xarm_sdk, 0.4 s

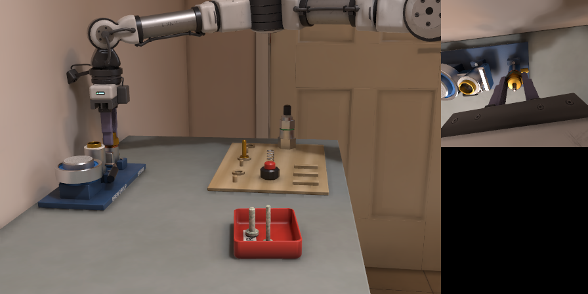R 901 -33 84, 1 1 -100, 12 -99 -1, 31. Base. Camera 474 1038 360, 16 -95 -26, -99 -16 -2
arm.set_servo_cartesian([900.7, -33.1, 84.3, -179.6, -0.4, 7.1])
arm.set_gripper_position(237)
base.move(0.0, 0.0, 0.0)

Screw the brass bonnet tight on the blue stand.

arm.set_servo_cartesian([901.3, -34.0, 84.3, -179.6, -0.4, -3.9])
arm.set_gripper_position(11)
